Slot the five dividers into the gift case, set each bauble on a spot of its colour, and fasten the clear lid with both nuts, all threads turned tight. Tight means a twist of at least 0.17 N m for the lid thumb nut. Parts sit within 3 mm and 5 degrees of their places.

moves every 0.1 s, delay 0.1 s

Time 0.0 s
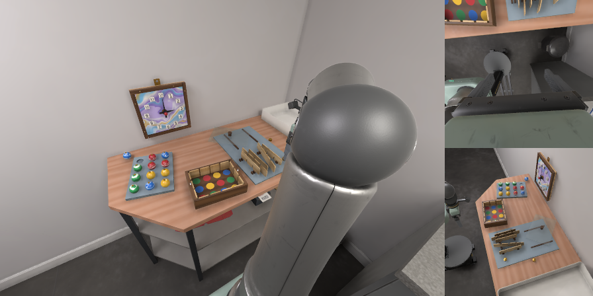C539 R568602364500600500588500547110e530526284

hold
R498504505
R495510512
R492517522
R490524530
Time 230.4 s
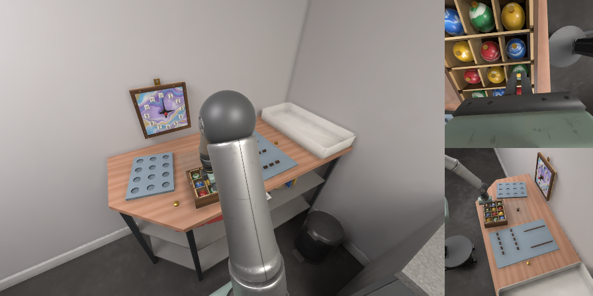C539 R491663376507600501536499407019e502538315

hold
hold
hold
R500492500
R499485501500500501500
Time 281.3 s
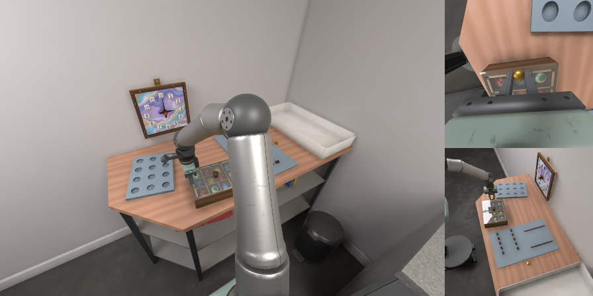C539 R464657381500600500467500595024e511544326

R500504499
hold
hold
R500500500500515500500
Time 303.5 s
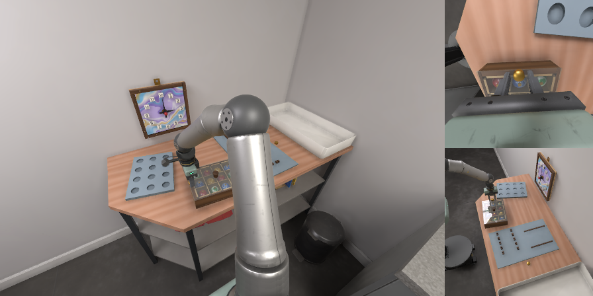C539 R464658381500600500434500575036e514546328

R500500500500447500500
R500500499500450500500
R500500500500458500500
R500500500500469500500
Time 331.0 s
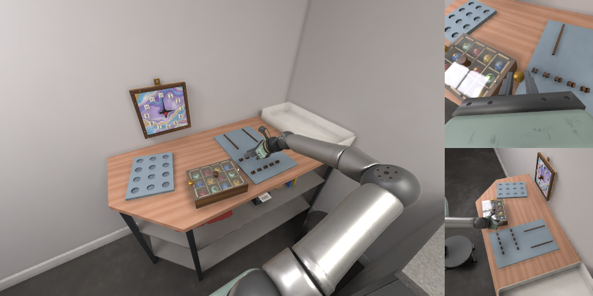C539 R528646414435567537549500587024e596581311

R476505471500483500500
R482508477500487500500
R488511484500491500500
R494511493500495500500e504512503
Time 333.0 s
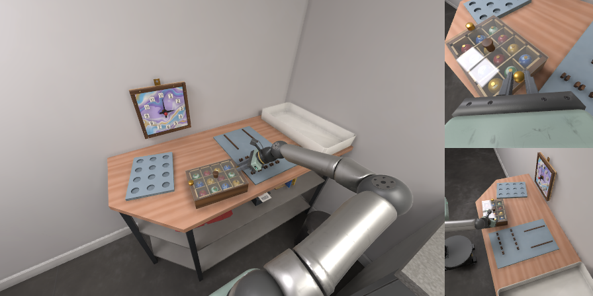C539 R520656403429567521529501596024e599590313

hold
hold
hold
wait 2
R500502500498499493500
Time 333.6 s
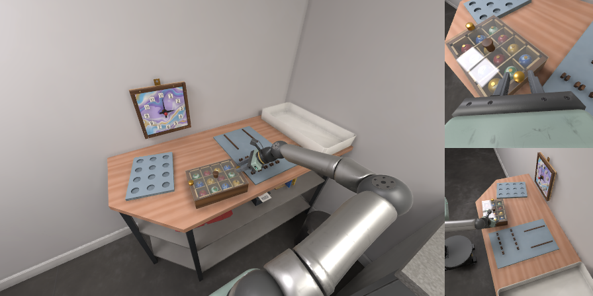C539 R520656403429567521529501596039e599590313

R499503500496498485500
R499502500495498482500
R501501500495499482500
R501501500495499482500
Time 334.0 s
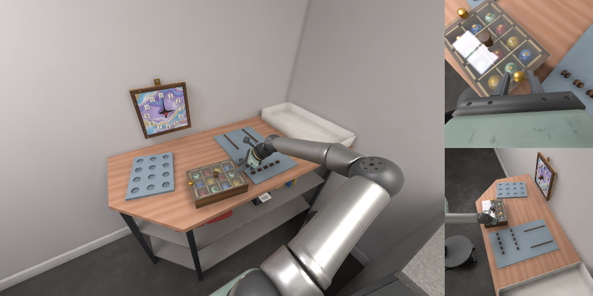C539 R520657403449585514527500596039e587575319

R500501499495498482500
R501501500496498481500
R501501500496498481500
R501501500495498482500
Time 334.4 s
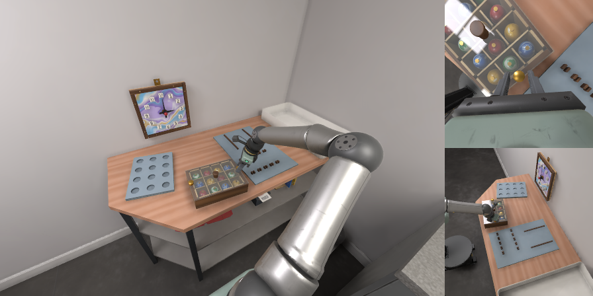C539 R520658403472596507524500597039e572563325

R501501500495498482500
R501500500496498482500
R501499500497498484500
R501500499498499490500
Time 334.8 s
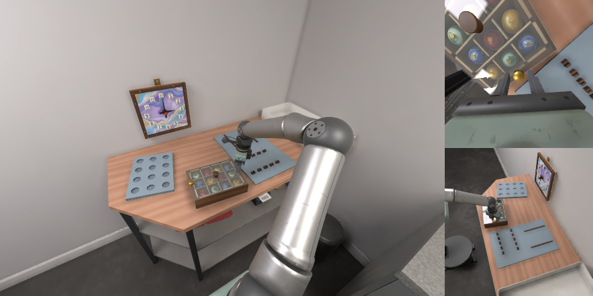C539 R521658403499600500521500598039e558558330

hold
hold
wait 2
R500500500500500500497
hold
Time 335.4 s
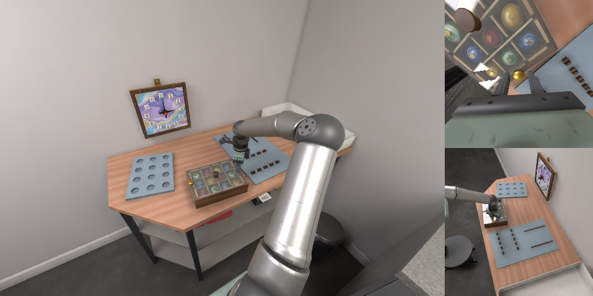C539 R521658403500600500521500598037e556558331

R500500500500493500500
R500500500500482500500e509506500
R500500500500470500500
R500500500500459500500
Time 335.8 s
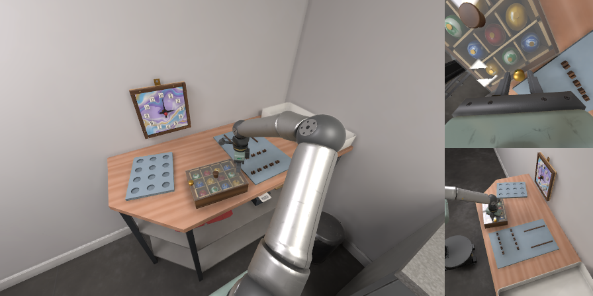C539 R521658403500600500495500600036e559560331

R500500500500454500500
R501500500500453500500e516514502
R500501500500453500500
R500501500500453500500
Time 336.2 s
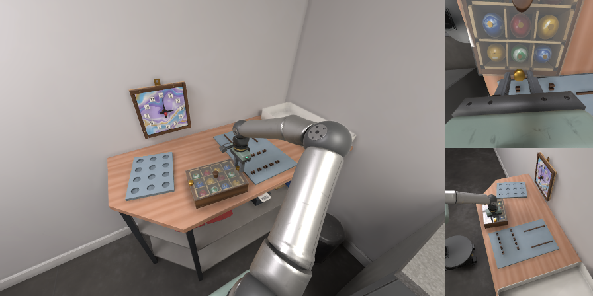C539 R521658403500600500431500572036e565565332

R500500500500458500500
R501500500500468500500
R500500500500480500500e507508501
R499500500500492500500
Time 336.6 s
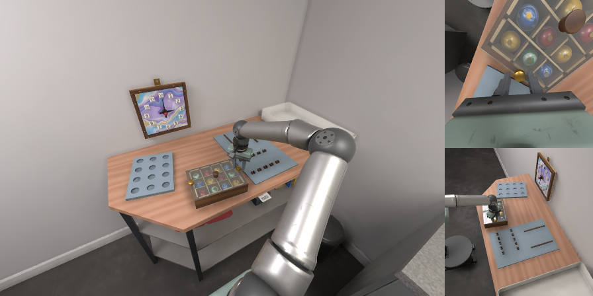C539 R521658403500600500405500531036e569569332

hold
R500500500
R501500500500500500485
hold
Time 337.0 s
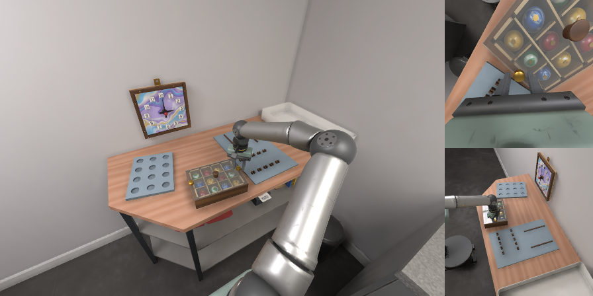C539 R521658403500600500404500529027e569569332

R500500500
hold
R500500500500508500500
R500500500500522500496
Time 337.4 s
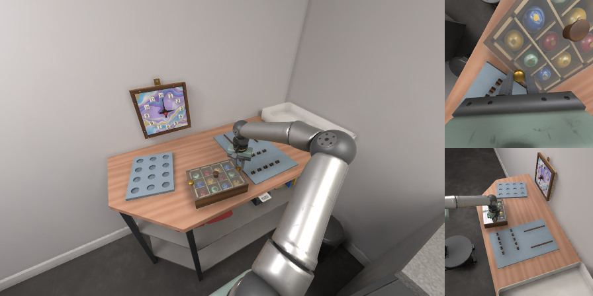C539 R521658403500600500408500538024e569569332

R500500500500535500500
R500500500500545500500
R500500500500551500500e487487498
R500500500500552500500
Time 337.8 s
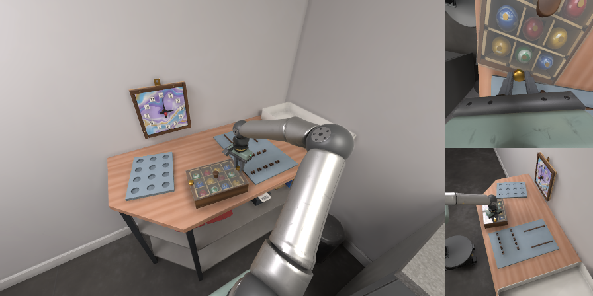C539 R521658403500600500454500589024e563564332

R500500500500553500500
R500500500500553500500e485487498
R500500500500553500500
R500500500500553500500
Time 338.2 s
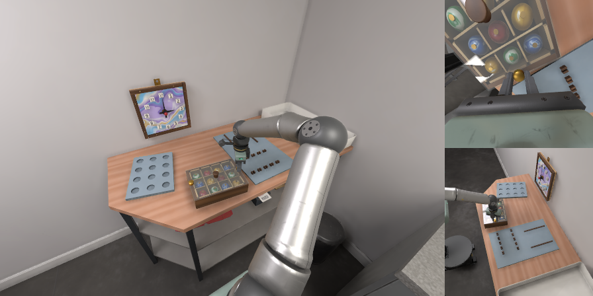C539 R521658403500600500523500597024e556558331

R500500500500553500500e484490498
R500500500500553500500
R500500500500553500500
R500500500500553500500
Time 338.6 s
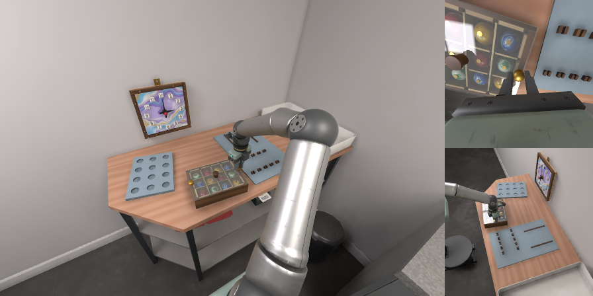C539 R521658403500600500586500551024e549553330

R500500500500553500500e484493499
R500500500500552500500
R500500500500552500500
R500500500500553500500
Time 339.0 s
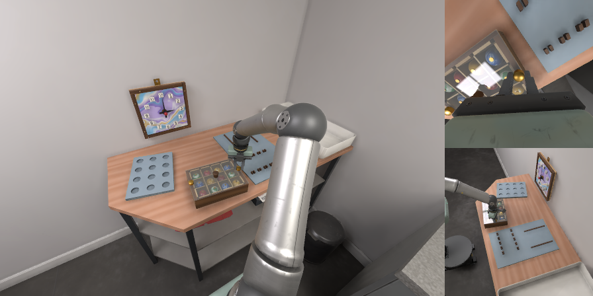C539 R521658403500600500593500463024e541550330

R500500500500553500500e485495499
R500500500500553500500
R500500500500553500500
R500500500500553500500
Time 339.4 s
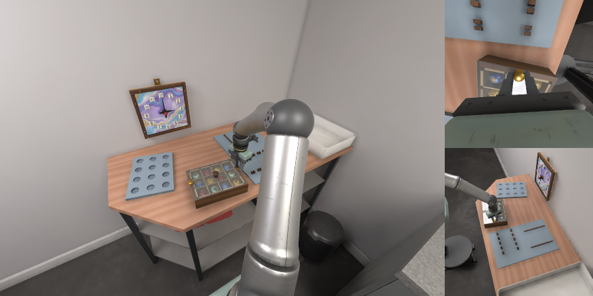C539 R521658403500600500537500407024e533548329

R500500500500553500500
R500500500500553500500e486498500
R500500500500553500500
R500500500500553500500
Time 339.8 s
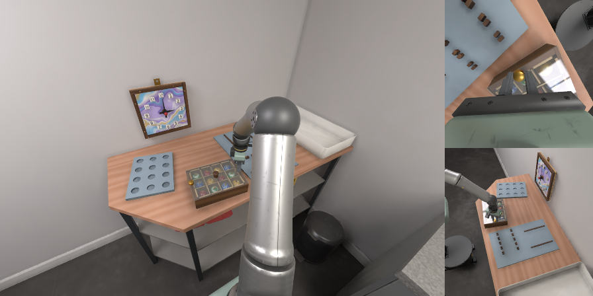C539 R521658403500600500458500409024e526547329

R500500500500552500500
R500500500500552500500e486500500
R500500500500546500500
R500500500500537500500
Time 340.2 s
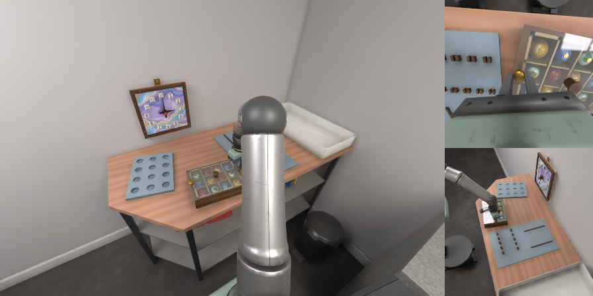C539 R521658403500600500408500460024e520546329

R500500500500524500500
R500500500500510500500
hold
hold
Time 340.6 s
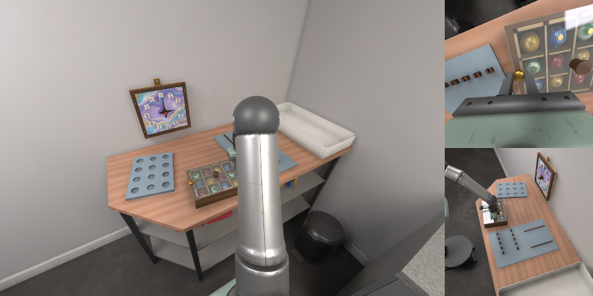C539 R521658403500600500403500475024e517547329

R500500500500500500512
hold
hold
hold
R500500500500497500500
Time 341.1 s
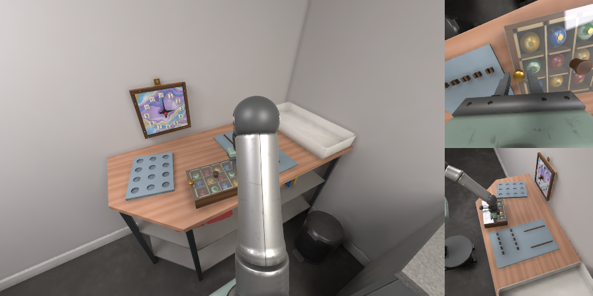C539 R521658403500600500403500475036e517547329

R500500500500485500500
R500500500500472500500
R500500500500460500500e515500500
R500500500500451500500
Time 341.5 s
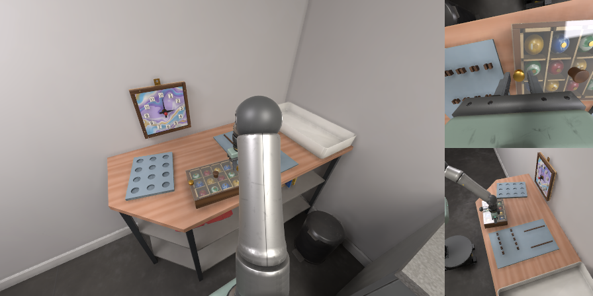C539 R521658403500600500420500440036e521546329

R501500500500447500500
R500500500500447500500
R500500500500447500500
R500500500500447500500e519502501
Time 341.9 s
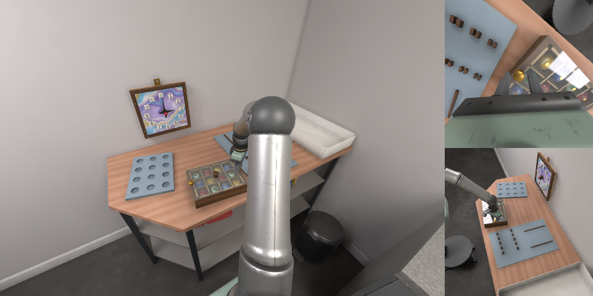C539 R521658403500600500489500401036e528547329

R500501500500447500500
R500501500500447500500
R499500500500447500500
R500499500500447500500e518505501
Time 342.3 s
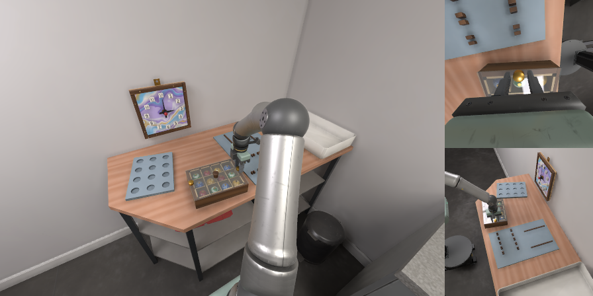C539 R521658403500600500565500424036e535548329

R501500500500447500500
R501500500500447500500
R500500500500447500500e518507501
R500500500500447500500
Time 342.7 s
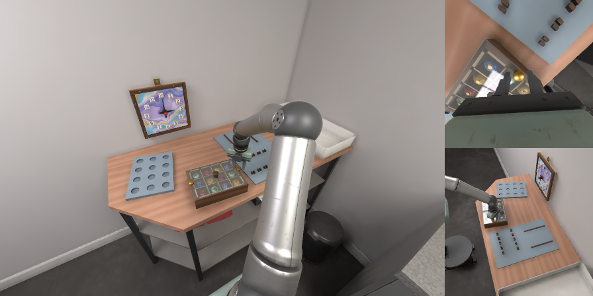C539 R521658403500600500599500485036e543551330

R500501500500447500500
R499500500500447500500e518509502
R500500500500447499500
R501500500500447500500
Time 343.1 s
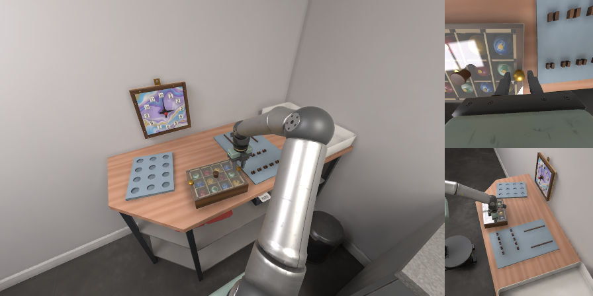C539 R521658403500600500579500561036e551554330

R499500500500447500500e519512502
R500500500500447500500
R500500500500447500500
R500501500500447500500e517513502
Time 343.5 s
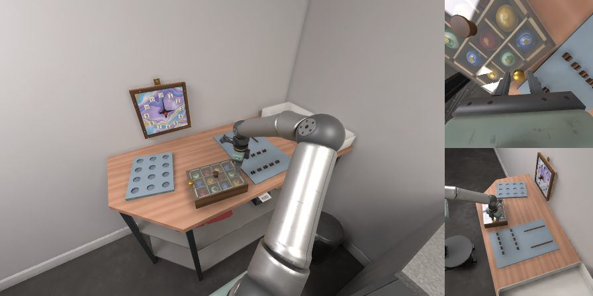C539 R521658403500600500510500600036e558559331

R501501500500447500500
R501500500500447500500
R499500500500447500500e515515502
R500500500500449500500
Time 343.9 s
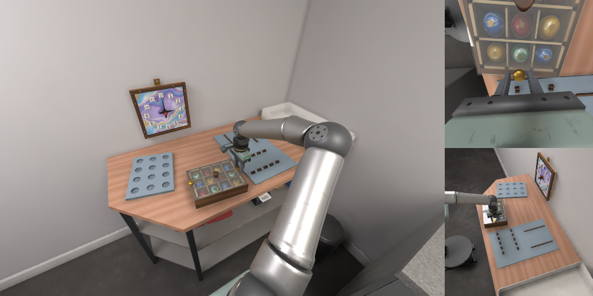C539 R521658403500600500427500568036e566566332

R500500500500458500500
R500500500501469500500e509509501
R500501500500483500500
R500500500500495500500
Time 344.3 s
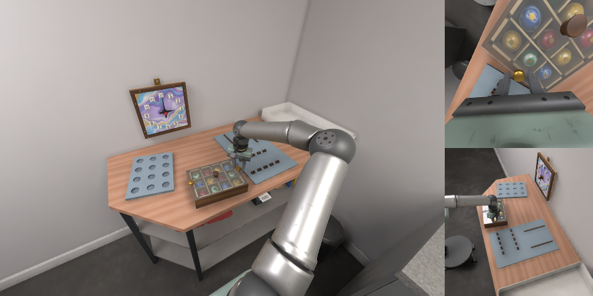C539 R521658403500600500404500528036e569570332

hold
R500500500500501500484
hold
R500500500500500500500
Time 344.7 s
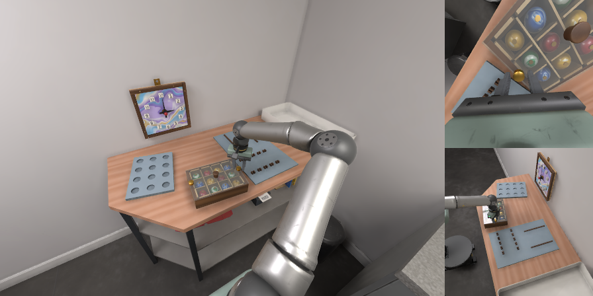C539 R521658403500600500404500527025e569570333

hold
R500500500500502500500
R500500500500514500495
R500500500500529500500
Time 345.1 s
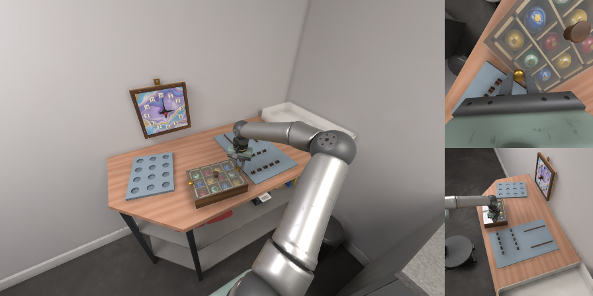C539 R521658403500600500406500535024e569569332

R500500500500541500500e490489498
R500500500500549500500
R500500500500552500500
R500500500500553500500e486487498
